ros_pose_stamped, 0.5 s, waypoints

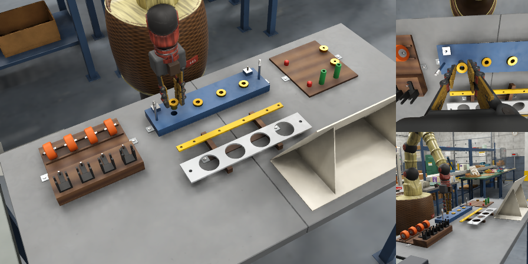R 433 -272 88, 0 1 -100, 25 97 1, 30. Camera 1237 -832 992, -53 43 -73, 67 74 -5
pose: {position: {x: 0.4332, y: -0.2715, z: 0.0883}, orientation: {x: -0.124, y: -0.992, z: -0.003, w: 0.002}}
gripper: {position: 0.0301}

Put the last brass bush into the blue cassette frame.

pose: {position: {x: 0.4319, y: -0.2761, z: 0.0720}, orientation: {x: -0.117, y: -0.993, z: 0.000, w: 0.003}}
gripper: {position: 0.0205}
